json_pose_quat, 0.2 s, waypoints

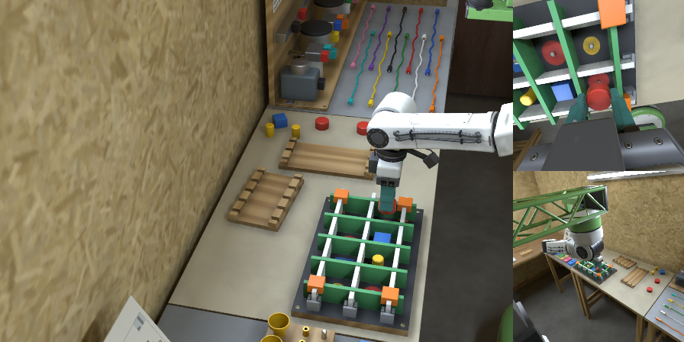R 578 264 98, 0 0 -100, 1 -100 0, 38. Base. Camera 474 1520 1081, 25 -77 -59, -96 -28 -4
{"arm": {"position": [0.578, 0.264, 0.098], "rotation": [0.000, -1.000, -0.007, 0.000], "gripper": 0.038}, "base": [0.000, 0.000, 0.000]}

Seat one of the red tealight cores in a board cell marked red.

{"arm": {"position": [0.578, 0.264, 0.089], "gripper": 0.001}}
